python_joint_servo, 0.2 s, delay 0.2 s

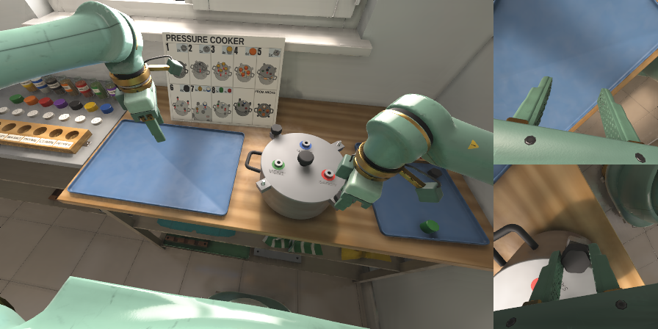R joints 77 47 -74 129 -144 122 148, 381 -178 920, 0 0 -100, -93 37 0, 31. L joints 102 56 -91 106 127 -109 21, 484 280 974, 1 -1 -100, -90 -44 -1, 56. Torso joints 291. Base. Head 8 54. Camera 157 10 1317, 58 8 -81, 14 -99 0
right.servo_j([1.351, 0.827, -1.292, 2.248, -2.509, 2.132, 2.582])
right.gripper.move(0.031)
left.servo_j([1.778, 0.982, -1.591, 1.858, 2.209, -1.904, 0.368])
left.gripper.move(0.056)
torso.move(0.291)
base.move(0.000, 0.000, 0.000)
head.move(0.141, 0.944)

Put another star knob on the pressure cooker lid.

right.servo_j([1.366, 0.834, -1.309, 2.249, -2.483, 2.101, 2.605])
right.gripper.move(0.045)
left.servo_j([1.780, 0.982, -1.591, 1.859, 2.211, -1.905, 0.370])
